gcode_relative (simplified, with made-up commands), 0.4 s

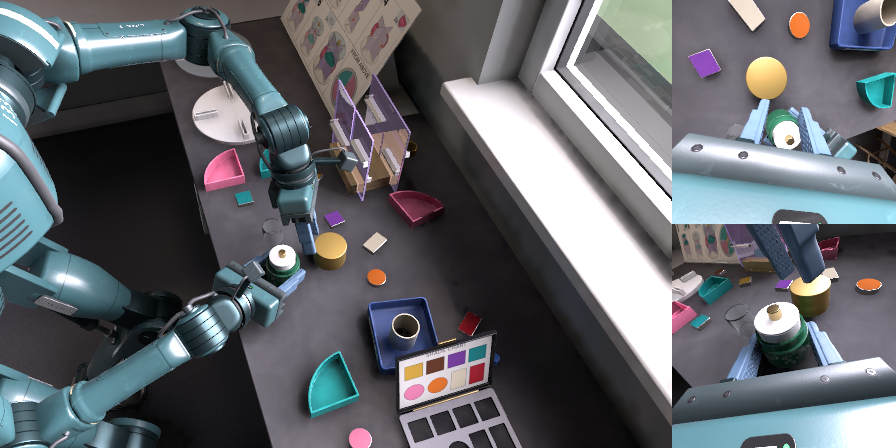R 458 68 770, 50 79 -36, 84 -54 0, 57. L 503 90 831, 21 -24 -95, -7 -97 23, 39. Base. Camera 510 -493 1631, 4 61 -79, 100 1 5

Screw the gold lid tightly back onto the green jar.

T1 G91 G1 X0.0 Y0.0 Z0.0 A0.0 B0.0 C0.0 S47.9
T2 G91 G1 X28.6 Y14.2 Z-8.9 A10.6 B10.8 C23.9 S74.5
